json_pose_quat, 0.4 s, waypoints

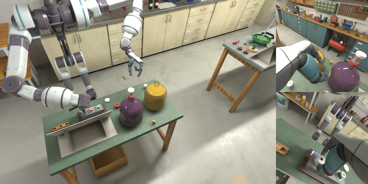R 539 -31 102, 0 0 -100, -100 -2 0, 22, tips 22 28 153, 23 87 154, 8 55 93. L 540 422 305, 53 -41 -74, -62 -78 -1, 23, tips 21 -27 154, 22 -88 155, 8 -54 93. Base. Camera 1442 -16 1185, -60 31 -74, 45 89 1
{"right": {"position": [0.539, -0.031, 0.102], "rotation": [0.001, -0.715, 0.699, -0.001], "gripper": 0.022, "thumb": [0.022, 0.028, 0.153], "index": [0.023, 0.087, 0.154], "middle": [0.008, 0.055, 0.093]}, "left": {"position": [0.540, 0.422, 0.305], "rotation": [0.114, 0.882, -0.308, 0.338], "gripper": 0.023, "thumb": [0.021, -0.027, 0.154], "index": [0.022, -0.088, 0.155], "middle": [0.008, -0.054, 0.093]}, "base": [0.000, 0.000, 0.000]}

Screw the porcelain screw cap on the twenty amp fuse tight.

{"right": {"rotation": [0.001, -0.710, 0.705, -0.001], "gripper": 0.014, "thumb": [0.022, 0.032, 0.153], "index": [0.024, 0.080, 0.155]}, "left": {"gripper": 0.024, "thumb": [0.021, -0.028, 0.154], "middle": [0.008, -0.055, 0.093]}}
